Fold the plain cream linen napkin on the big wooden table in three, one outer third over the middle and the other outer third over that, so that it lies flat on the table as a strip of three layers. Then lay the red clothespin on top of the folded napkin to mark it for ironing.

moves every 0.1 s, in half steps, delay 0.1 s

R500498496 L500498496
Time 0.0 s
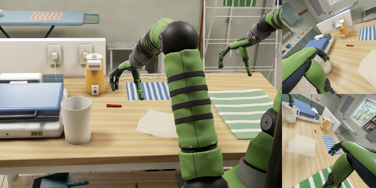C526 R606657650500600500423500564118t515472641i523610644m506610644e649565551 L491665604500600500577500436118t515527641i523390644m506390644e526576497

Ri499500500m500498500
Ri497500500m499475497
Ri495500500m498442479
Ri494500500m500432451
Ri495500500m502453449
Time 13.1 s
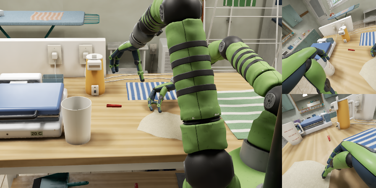C526 R524721674475571434410507542014t517520647i515565644m506533582e596627633 L491646604500600500577500436118t515527641i523390644m506390644e526556497

R511476491500504500500
R521464490502508504500
R532468488505510509500
R536484488505512509500i500501500
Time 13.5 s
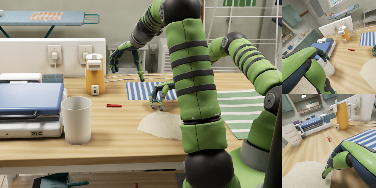C526 R527717673470571436411505546013t517520647i515564644m506533582e601620632 L491646604500600500577500436118t515527641i523390644m506390644e526556497

R525494491t499496498m500501500
hold
Rt499496498
Rm499501501
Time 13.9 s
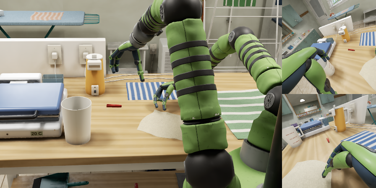C526 R530716672467571438413502549011t517523647i515565644m506534582e604617632 L491646604500600500577500436118t515527641i523390644m506390644e526556497

R500498496
R500506498
R502522498
R502530498
R502522498
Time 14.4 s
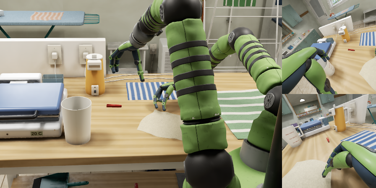C526 R530720672467571438413502549012t517523647i515565644m505534583e604619633 L491646604500600500577500436118t515527641i523390644m506390644e526556497

Rm500500499
Rt498494499
hold
hold
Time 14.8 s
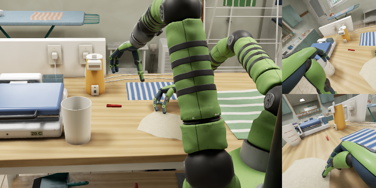C526 R530721673467571438413502549014t516521647i515565644m506534582e604620633 L491646604500600500577500436118t515527641i523390644m506390644e526556497

hold
Rm501500499
R500500496t499496500
R500504496
R500506496t499497500
R500508496
R500508496t498498500
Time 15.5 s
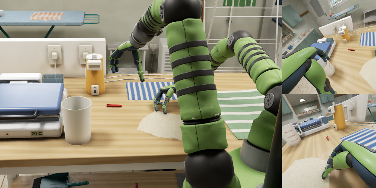C526 R530721673466571438413502549015t517518647i515564643m506533582e604621633 L491646604500600500577500436118t515527641i523390644m506390644e526556497

hold
Rt497498500
Ri499501501
Rt496498499
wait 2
Rt496501500i499500501
R503506494t498505500i500496501
R505506493502500500500
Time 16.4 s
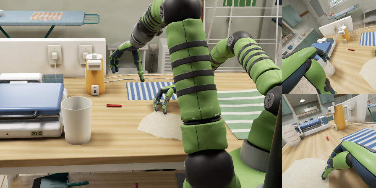C526 R530721673466570438413501549015t516519647i515563644m506533582e604621633 L491646604500600500577500436118t515527641i523390644m506390644e526556497

R507506493t499505500i500495500
R509506491t498505500i499494500
R509506491t499503500i500496499
R509506491498500498500t498507500i500493497m500500497
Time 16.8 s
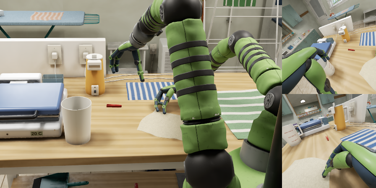C526 R531721672465571438413500549006t517524647i516558644m506534581e605621633 L491646604500600500577500436118t515527641i523390644m506390644e526556497

Rt499509500i501490496m500500496
Rm500500496
R500502496500500498500t498507500i500495499m501500496
Rm501500496
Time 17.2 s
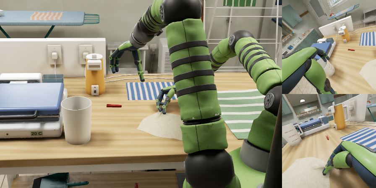C526 R532721672466570437413502549000t518530647i516550641m507534578e605620633 L491646604500600500577500436118t515527641i523390644m506390644e526556497

Rt497503500i499500501m500500496
Rt497501500m500500496
Rm500500496
R500504496498500496500t498505499i501496499m500500496
R503504494497500492500t498506500m500500496
R503504494495500489500t497507500i500496499m500500496
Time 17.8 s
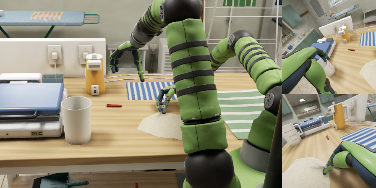C526 R532722672467570437413503549000t518531646i516549642m507534574e604620633 L491646604500600500577500436118t515527641i523390644m506390644e526556497

R502502496t497507500i500496499m500500496
hold
Rm500500496
hold
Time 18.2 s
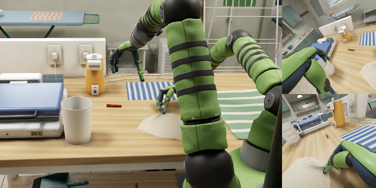C526 R532722672470570436413508549000t518533647i516549642m506534571e603620633 L491646604500600500577500436118t515527641i523390644m506390644e526556497

R500502496502500500500m501500496
R501500494511498495500
R499494492522496488500
R497490488532496482500m500501497
R496488485537496480500
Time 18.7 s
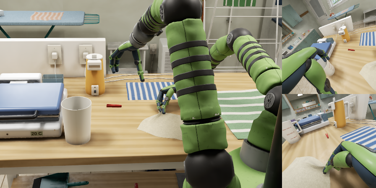C526 R532721671474576441413507548000t518533647i516549642m507534570e602614631 L491646604500600500577500436118t515527641i523390644m506390644e526556497

R496486483539496478500
R494484483541494479500t498505499m500501497
R494482481541494477500t498506499i500495498
R492480481541494479500t498503499i500497499
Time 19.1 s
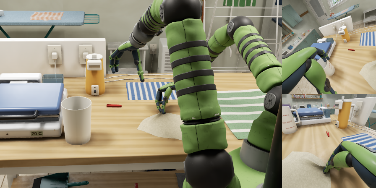C526 R532720670488592463412507548000t517533646i515549642m506536568e600600626 L491646604500600500577500436118t515527641i523390644m506390644e526556497

R492482479539494478500i500497500m500500499
R492482479539494478500t499504500i501496499m501500500
R493484475539496478500t498502500i500497500m500499501
R491484475541496479500t498503500m500499502
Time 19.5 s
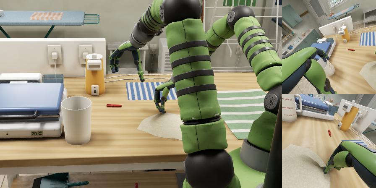C526 R531718668500599483412508546000t517533646i515549643m507536568e597590620 L491646604500600500577500436118t515527641i523390644m506390644e526556497

R491486473541494479500i500496499m500499502
R491486473541494479500t499505500i501495498
R491488473541494479500t499506500i501494498m501500500
R491490471541496479500t499505499e467480474
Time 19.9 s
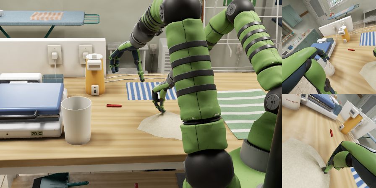C526 R530716665512599508411507546000t516534646i515549643m506535570e593583614 L491646604500600500577500436118t515527641i523390644m506390644e526556497

R491490471541496479500t499503499i501495498e463486475
R493492471539496480500i501496499e457490475
R491492471539494480500t499504500i501495499m500500501e449494474
R492494469541494481500i500496499m500500502e443500473
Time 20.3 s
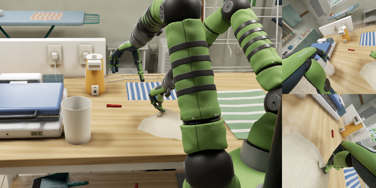C526 R529714662525590535411507545000t517533646i516549644m507535570e587581610 L491646604500600500577500436118t515527641i523390644m506390644e526556497

R492494469541494479500e439506474
R492496469541496479500
R493498471541496479500t498505500i500495498
R492500469541494481500t498504500i500496499
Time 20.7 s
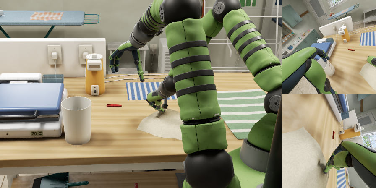C526 R528713658533577554410507544000t517533646i515549644m507535570e575582605 L491646604500600500577500436118t515527641i523390644m506390644e526556497

R489498460536494482500
R484496452532494486500i501496498m500500502
R473504442522492488500
R461516441513492493500
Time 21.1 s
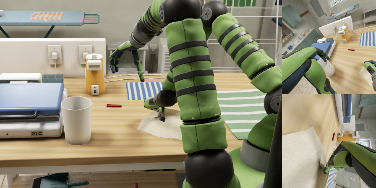C526 R526712652537560571409507542000t516534646i515549644m506535571e564586600 L491646604500600500577500436118t515527641i523390644m506390644e526556497

R455528456504492498500
R457536475500494500500e466542498
R471530490500496500500
R484516496
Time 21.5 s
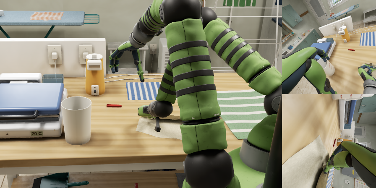C526 R518718646535557574408508538000t516534646i515549644m506535571e557593598 L491646604500600500577500436118t515527641i523390644m506390644e526556497

R496502500
hold
hold
hold
hold
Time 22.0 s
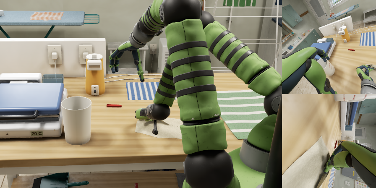C526 R517718646535557574408508538000t516534646i515549644m506535571e556593598 L491646604500600500577500436118t515527641i523390644m506390644e526556497

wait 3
R498498500t499503500i500496499m500499502
R496498502t499498500i500501499m500500503
R491498507t499491500i500507499
R486498512t498488500i500510500m501497506
R476498517i500509501m500497506
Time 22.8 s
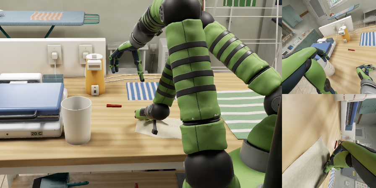C526 R516718647535557574408508537000t517530646i515553643m506534572e556594598 L491646604500600500577500436118t515527641i523390644m506390644e526556497

R465496520
R451490518m500500503
R446478512m501500503
R453454490
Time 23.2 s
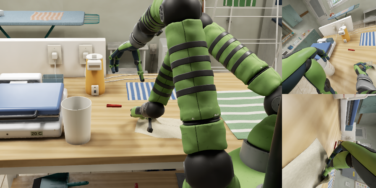C526 R510718651535557574408508538008t516523647i515560644m506531576e554595597 L491646604500600500577500436118t515527641i523390644m506390644e526556497

R472434466
R512438437496500503500e526442481
R552458420493500507500
R581476409491500509500
